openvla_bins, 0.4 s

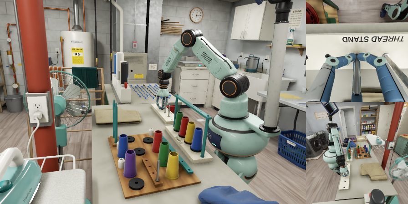R 70 40 1534, -5 96 29, -25 27 -93, 6, tips 0 -11 147, 9 4 146, -11 6 146. Base. Camera 525, 5 -95 -29

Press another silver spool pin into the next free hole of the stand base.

128 128 128 128 130 128 19 128 125 128 131 130 128 125 130 128 128 128 128
